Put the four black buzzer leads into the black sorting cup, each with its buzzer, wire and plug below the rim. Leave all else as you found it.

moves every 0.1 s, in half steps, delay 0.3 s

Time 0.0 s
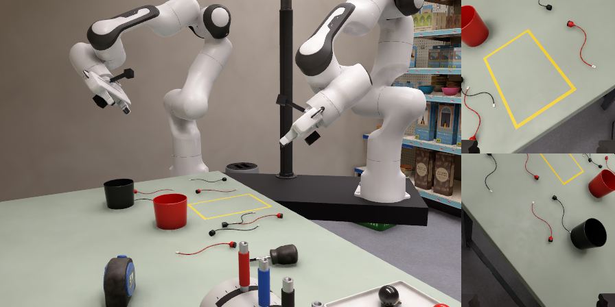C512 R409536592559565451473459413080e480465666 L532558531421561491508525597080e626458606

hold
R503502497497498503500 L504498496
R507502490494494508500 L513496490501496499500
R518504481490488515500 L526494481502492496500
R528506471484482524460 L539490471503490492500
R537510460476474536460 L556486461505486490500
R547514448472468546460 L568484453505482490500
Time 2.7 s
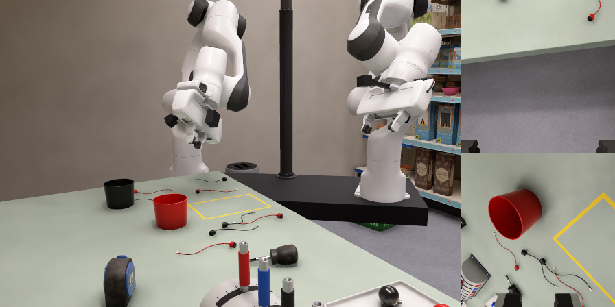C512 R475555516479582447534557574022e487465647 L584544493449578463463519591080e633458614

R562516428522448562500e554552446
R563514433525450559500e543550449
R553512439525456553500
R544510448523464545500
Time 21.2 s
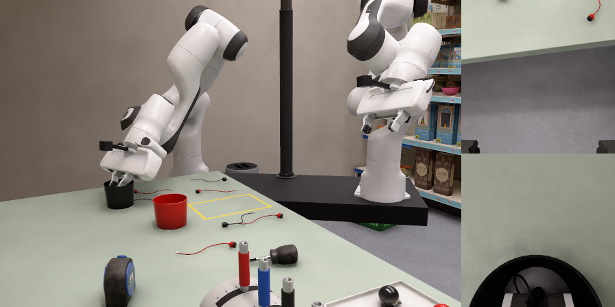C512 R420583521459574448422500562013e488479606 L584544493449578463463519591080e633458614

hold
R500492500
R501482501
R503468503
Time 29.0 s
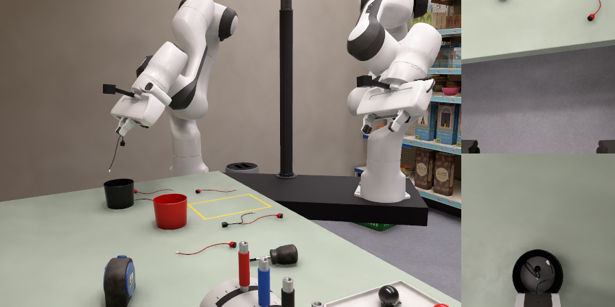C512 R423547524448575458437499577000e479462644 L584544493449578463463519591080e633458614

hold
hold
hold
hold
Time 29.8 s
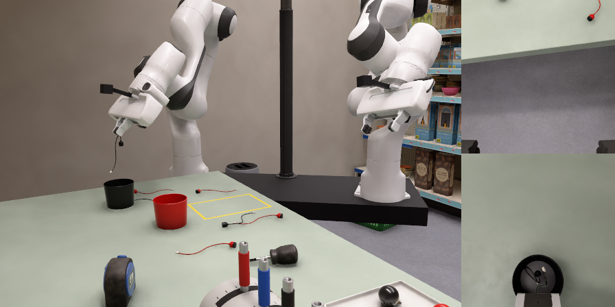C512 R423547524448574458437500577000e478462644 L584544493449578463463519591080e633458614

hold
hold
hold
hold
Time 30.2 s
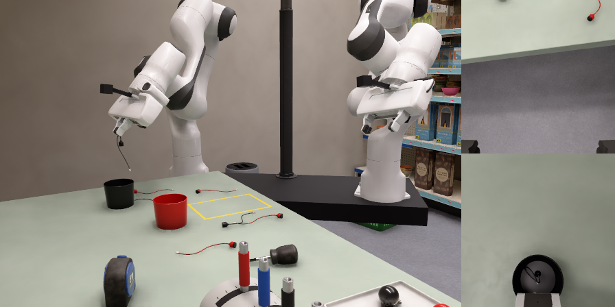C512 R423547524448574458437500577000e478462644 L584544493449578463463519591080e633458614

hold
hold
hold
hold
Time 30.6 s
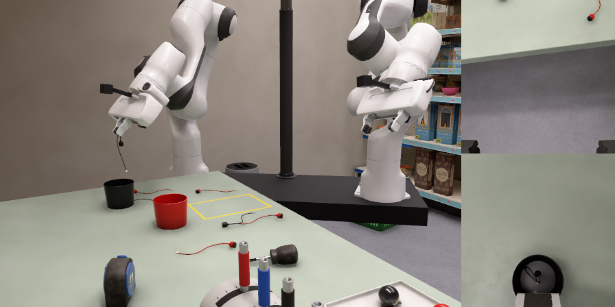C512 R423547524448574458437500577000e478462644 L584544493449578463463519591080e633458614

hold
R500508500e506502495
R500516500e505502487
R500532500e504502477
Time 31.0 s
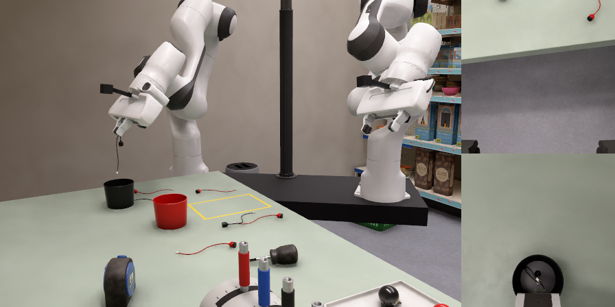C512 R423547524448574458437500577000e478462644 L584544493449578463463519591080e633458614

R497548500e504506463
R494566497e507510444
R492578494e516520427
R490584493e528532416
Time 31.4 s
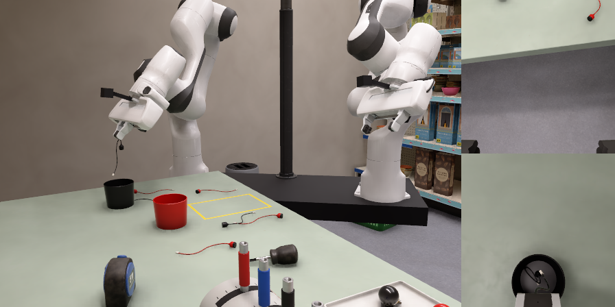C512 R423551524448574458437500577000e479463641 L584544493449578463463519591080e633458614

R490584493e537544413
R492576494
R493564496
R494546497
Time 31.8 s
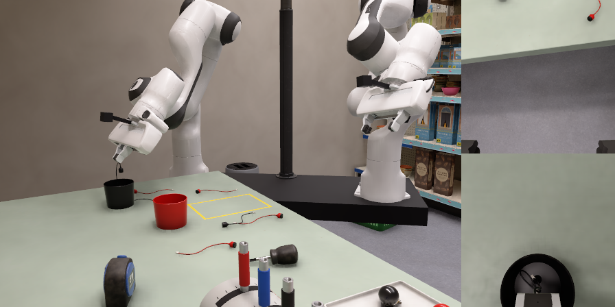C512 R421569522447574458437499578000e486470621 L584544493449578463463519591080e633458614

R496530498
R499514499
R500504500
hold
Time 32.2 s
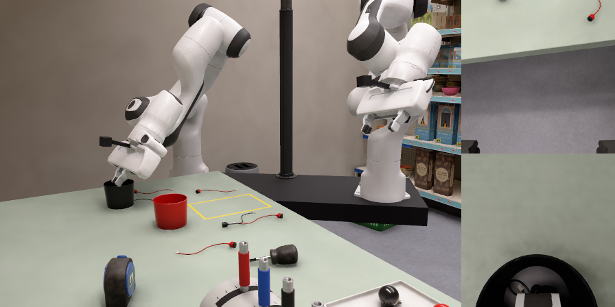C512 R419582521448574458437499578000e491479610 L584544493449578463463519591080e633458614

hold
hold
hold
hold
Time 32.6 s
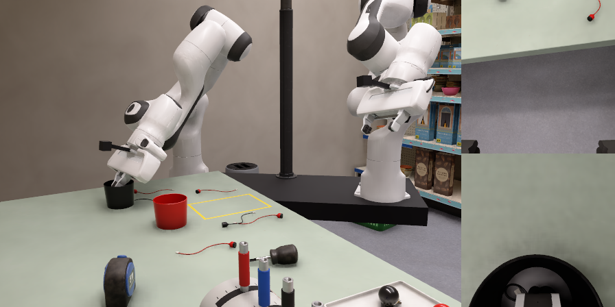C512 R419583521448574458437500577000e492479609 L584544493449578463463519591080e633458614

R500500500500500500513
hold
hold
hold
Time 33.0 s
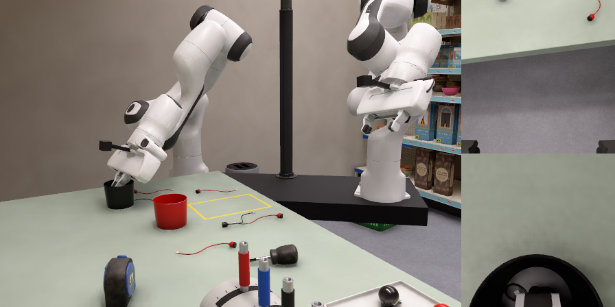C512 R419583521448574458437500577000e492479609 L584544493449578463463519591080e633458614

hold
hold
hold
hold
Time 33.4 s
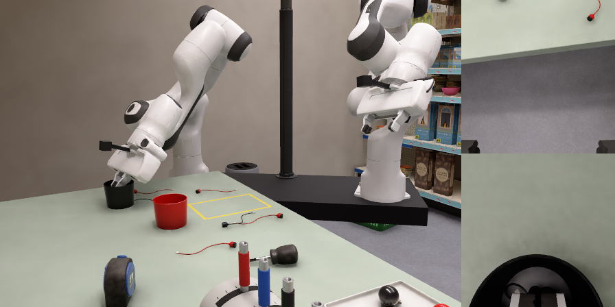C512 R419583521448574458437500577013e492479609 L584544493449578463463519591080e633458614

hold
hold
hold
R500494500
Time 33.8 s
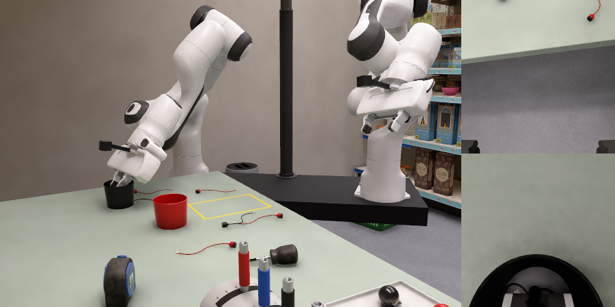C512 R419583521448574458437500577013e492479609 L584544493449578463463519591080e633458614

R500484500
R503470500
R506460503500500500509
R514458509500498500500
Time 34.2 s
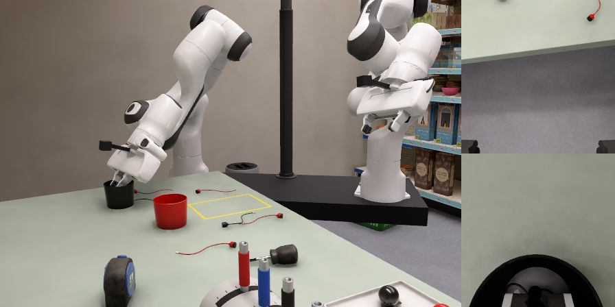C512 R419582521448574458437500577013e491478610 L584544493449578463463519591080e633458614

R526460514499496501500
R543472520497496503500
R559486527497494503500
R571498535497492503500
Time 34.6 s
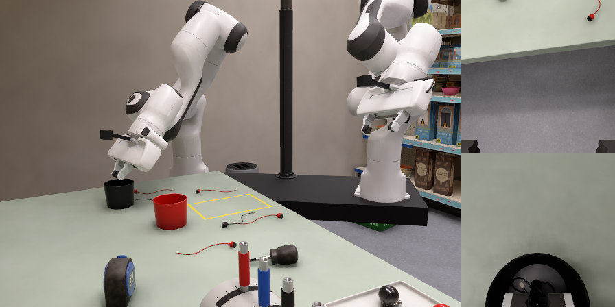C512 R421575522448574457436500577013e487472618 L584544493449578463463519591080e633458614

R578506539496490504500
R582510538496490507500
R582510538497490506500
R575510536496490504500
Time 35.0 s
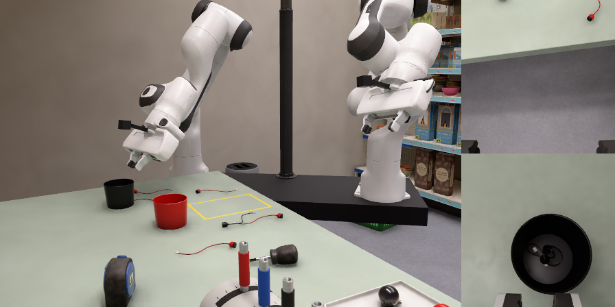C512 R433571528450572453432501573022e493471631 L584544493449578463463519591080e633458614

R567508533496492504500
R556506524498494504500
R539506518500494503500
R520504509
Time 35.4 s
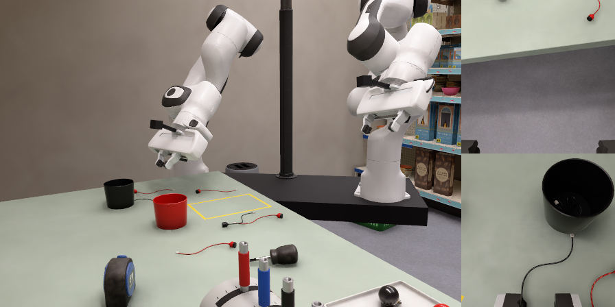C512 R451573537451569446427501568022e504476646 L584544493449578463463519591080e633458614

hold
R500500500
hold
R500502500
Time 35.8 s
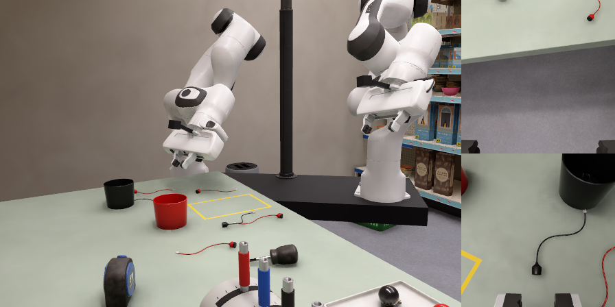C512 R460574541452567443424500565022e506478654 L584544493449578463463519591080e633458614

R495510494
R488520484
R477534472
R469548464
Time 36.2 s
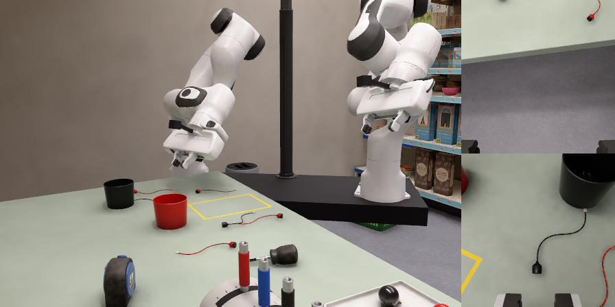C512 R460574541452567444424500565022e506477654 L584544493449578463463519591080e633458614

R466558461
R467560465
R477548475
R486534485
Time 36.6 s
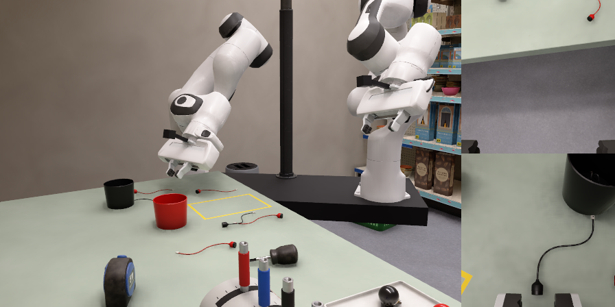C512 R455581535451567444424500565022e514486641 L584544493449578463463519591080e633458614

R495520494
R497510497
R500504500
hold
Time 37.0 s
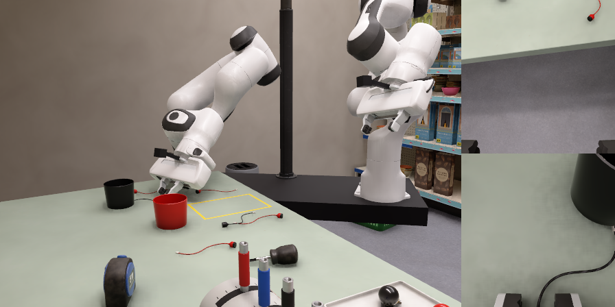C512 R450592530451567444424500565022e521499626 L584544493449578463463519591080e633458614

hold
R500500500500500500478
hold
hold
hold
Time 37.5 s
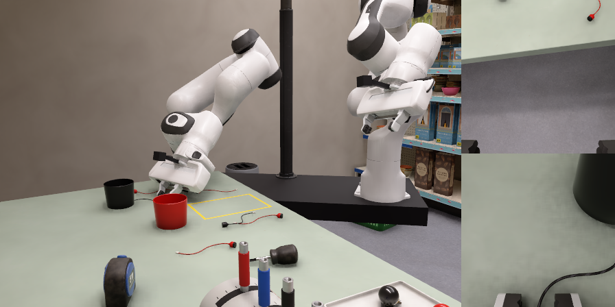C512 R450594529452567444424500565022e521501625 L584544493449578463463519591080e633458614

hold
hold
hold
hold
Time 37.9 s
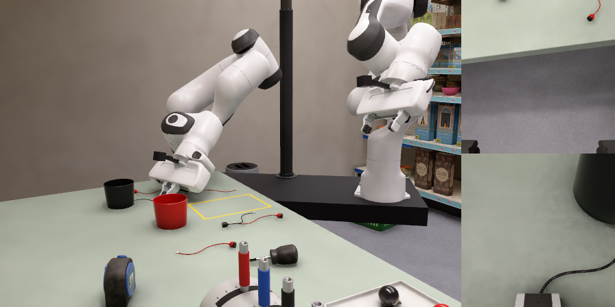C512 R450594529452567444424500565000e521501625 L584544493449578463463519591080e633458614

R500492500
R500482500
R500466500
R500452500
R500436500
R500424500
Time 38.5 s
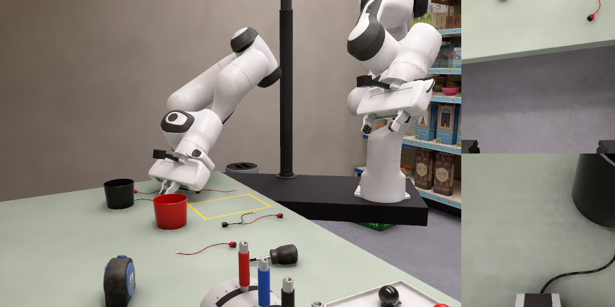C512 R450591530452567444424500565000e519496627 L584544493449578463463519591080e633458614

R497416500
R496414498500502500500
R490414498e420434567
R483416497501504499500e422448563
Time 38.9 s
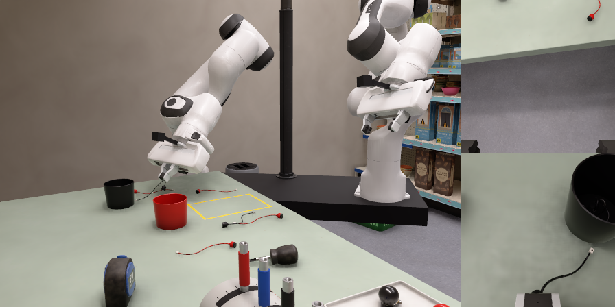C512 R450578529452567443424500564000e511484634 L584544493449578463463519591080e633458614

R472424493503508494500e422458549
R458436490504510493500
R441452487507512493500
R431466485509514492500
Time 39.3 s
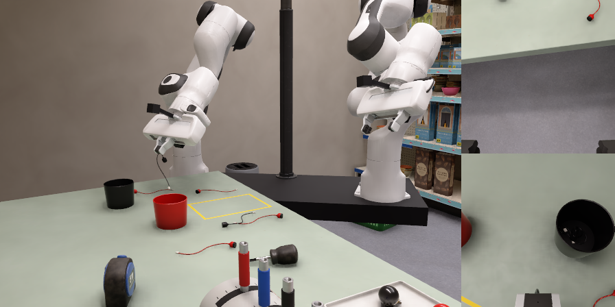C512 R448559529452568444424500565000e493468648 L584544493449578463463519591080e633458614

R430482487510514490500
R437492488509514492500
R448498489507512493500
R461500490504508496500
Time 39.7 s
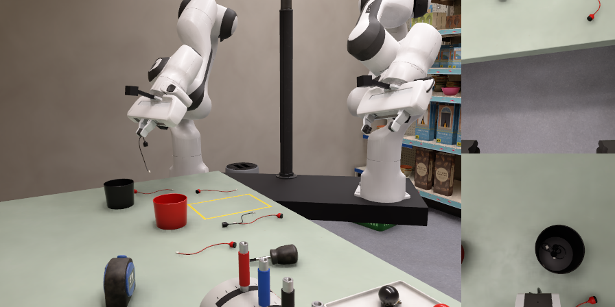C512 R435548526453574453430501571000e477462651 L584544493449578463463519591080e633458614

R477498496501504499500
hold
hold
hold
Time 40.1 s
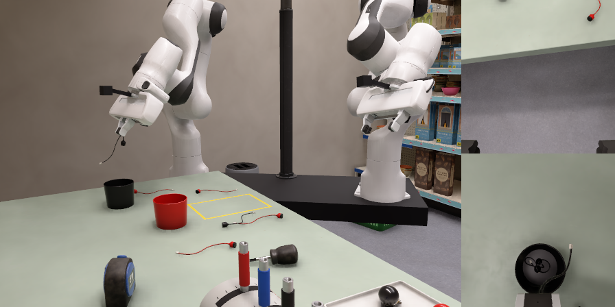C512 R423547524453580461436500577000e469460645 L584544493449578463463519591080e633458614

hold
hold
hold
hold
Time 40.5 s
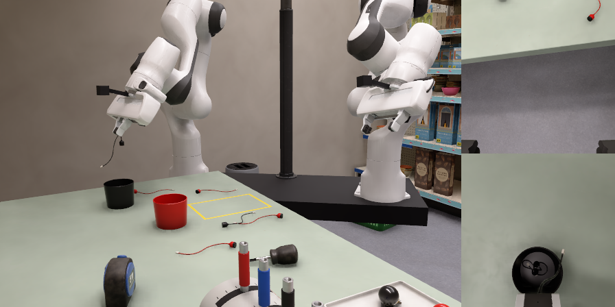C512 R423547524453580462436500577000e469460645 L584544493449578463463519591080e633458614

hold
hold
hold
hold
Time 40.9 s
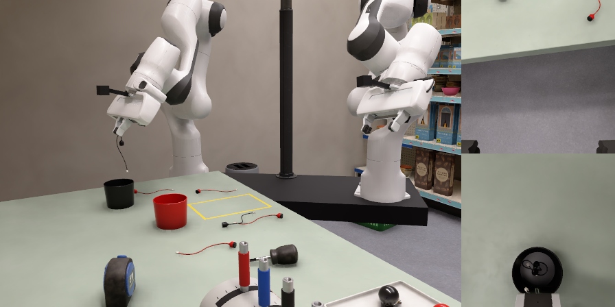C512 R423547524453580462436500577000e469460645 L584544493449578463463519591080e633458614

hold
hold
hold
hold
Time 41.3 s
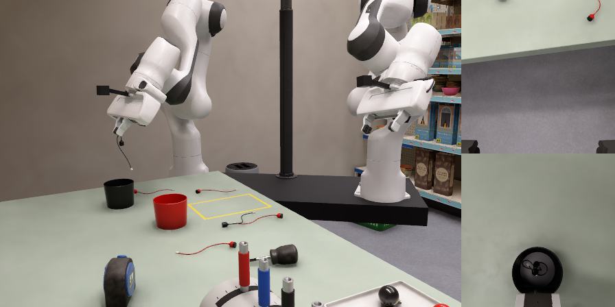C512 R423547524453580462436500577000e469460645 L584544493449578463463519591080e633458614

hold
hold
hold
hold
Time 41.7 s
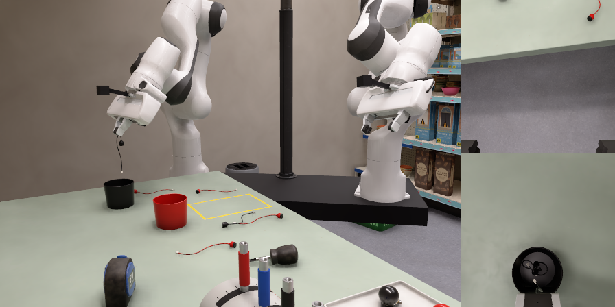C512 R423547524453580462436500577000e469460645 L584544493449578463463519591080e633458614

hold
R500508500
R500518500
R500534500
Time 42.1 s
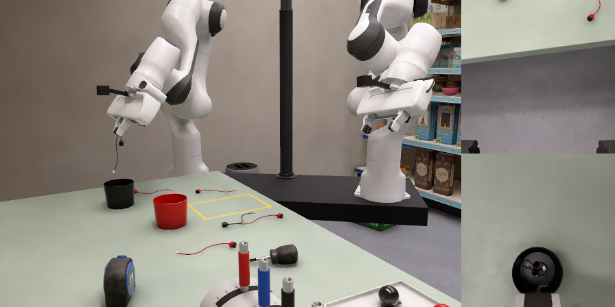C512 R423547524453580462436500577000e469460645 L584544493449578463463519591080e633458614

R499548499
R496568496
R492582494
R490588493
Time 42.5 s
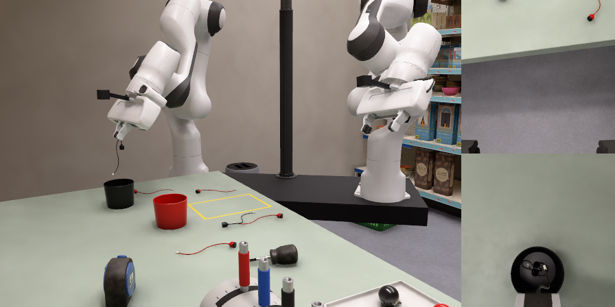C512 R423551524453580462437500577000e468460643 L584544493449578463463519591080e633458614

R490584493
R490574493
R495564494
R497548497e434522474
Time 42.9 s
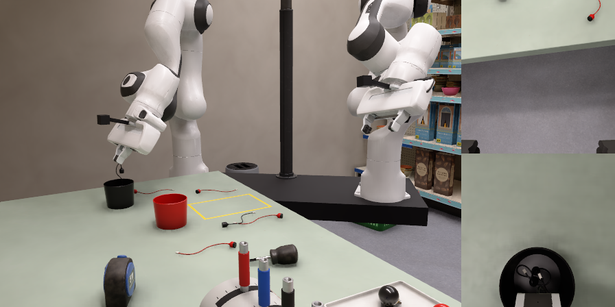C512 R421570523453579462437500577000e448461628 L584544493449578463463519591080e633458614

R497532497
R499514499
R500504500
hold
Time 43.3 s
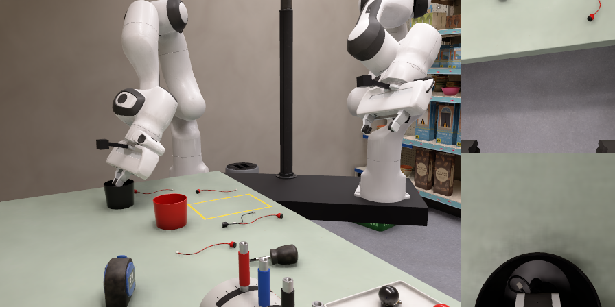C512 R420582521453579462437500577000e435465623 L584544493449578463463519591080e633458614

hold
hold
hold
hold
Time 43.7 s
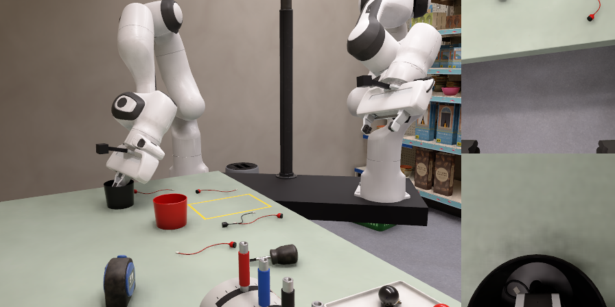C512 R419584521453579462436500577000e432466622 L584544493449578463463519591080e633458614

R500500500500500500513
hold
hold
hold
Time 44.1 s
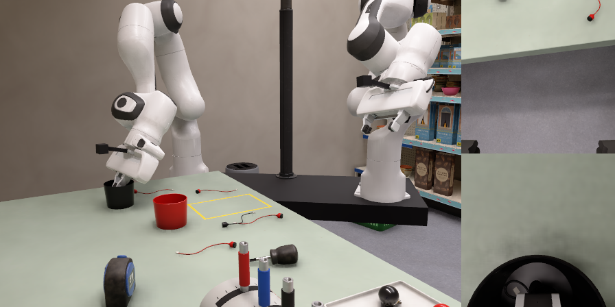C512 R419584521453580462436500577000e432466622 L584544493449578463463519591080e633458614

hold
hold
hold
hold
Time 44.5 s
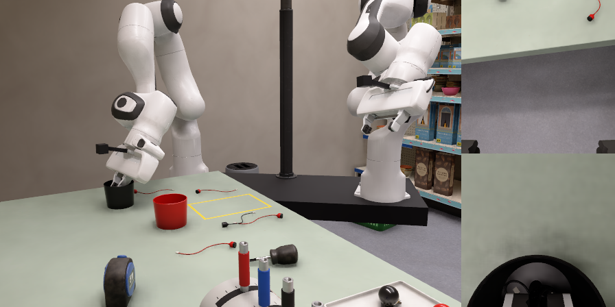C512 R419584521453580462436500577013e432466622 L584544493449578463463519591080e633458614

hold
hold
hold
hold
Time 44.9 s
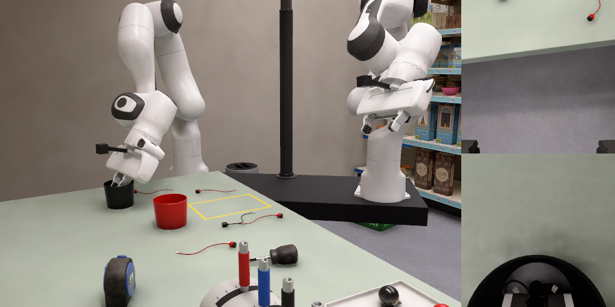C512 R419584521453580462436500577013e432466622 L584544493449578463463519591080e633458614

hold
hold
hold
hold
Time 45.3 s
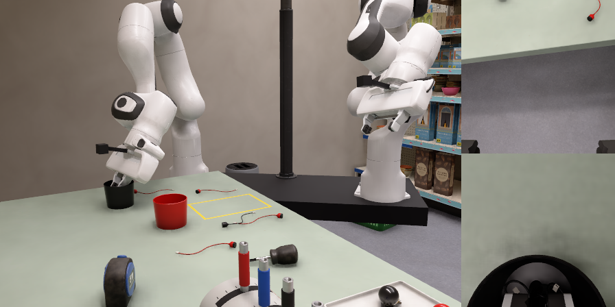C512 R419584521453580462436500577013e432466622 L584544493449578463463519591080e633458614

hold
hold
R501492501
R501482501
